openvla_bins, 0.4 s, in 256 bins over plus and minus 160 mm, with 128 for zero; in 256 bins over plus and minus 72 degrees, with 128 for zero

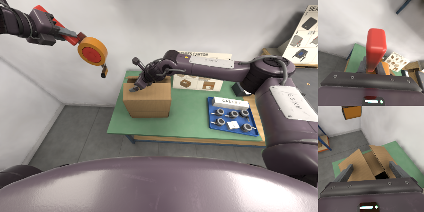R -133 -138 619, -60 4 80, 41 -84 36, 109. L -361 -285 434, 30 -34 89, 88 -25 -39, 22. Base. Head 0 57. Camera 1491, 0 -54 -84

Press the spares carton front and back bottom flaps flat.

128 142 142 130 127 158 253 128 128 128 128 128 128 2 128 128 128 128 128
